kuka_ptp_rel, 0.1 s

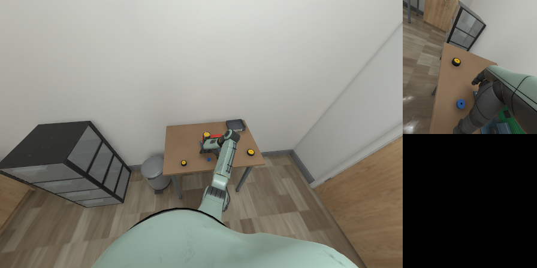R joints 46 27 76 36 -98 -78, 549 -312 64, -2 -1 -100, 77 64 -3, 81, tips 19 -12 148, 20 124 149, 8 52 94, -13 48 79. Torso joints 634. Base. Head -26 48. Camera 101 -34 863, 61 -29 -74, -43 -90 0

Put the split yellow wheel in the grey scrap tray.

GRIP(82.2)
